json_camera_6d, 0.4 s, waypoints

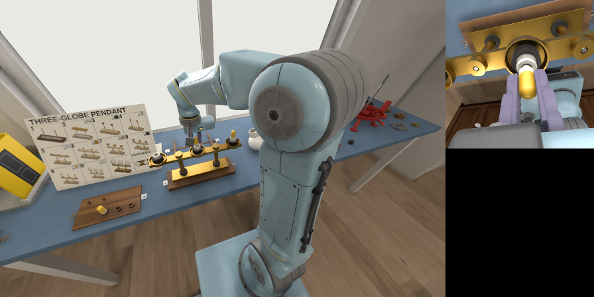R -107 -28 556, -2 68 73, 94 -23 24, 16. Base. Camera 1429, 0 -72 -69
{"arm": {"position": [-0.107, -0.028, 0.556], "rotation": [-0.335, -0.695, 0.636, 0.942, -0.231, 0.244], "gripper": 0.016}, "base": [0.000, 0.000, 0.000]}

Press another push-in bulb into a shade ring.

{"arm": {"position": [-0.107, -0.019, 0.565], "rotation": [-0.335, -0.697, 0.634, 0.942, -0.231, 0.244], "gripper": 0.000}, "base": [0.000, 0.000, 0.000]}
